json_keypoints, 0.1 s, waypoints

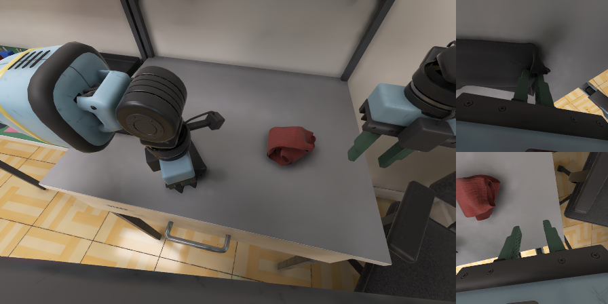R 431 -223 233, 0 0 -100, -19 -98 0, 40. L 415 118 135, 4 2 -100, -91 -41 -5, 12. Base. Head 5 55. Camera 231 6 502, 57 5 -82, 9 -100 0
{"right": {"points": [431.0, -223.0, 352.8, 437.0, -193.1, 232.9, 425.5, -252.2, 232.7]}, "left": {"points": [409.8, 115.0, 254.5, 400.3, 111.1, 133.9, 429.8, 124.3, 135.5]}, "base": [0.0, 0.0, 0.000], "head": [0.085, 0.959]}

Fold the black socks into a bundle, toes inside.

{"right": {"points": [431.3, -222.2, 352.7, 437.4, -191.9, 232.8, 425.7, -251.8, 232.6]}, "left": {"points": [414.4, 116.1, 252.3, 407.9, 114.1, 131.8, 431.7, 124.9, 133.1]}, "head": [0.083, 0.958]}
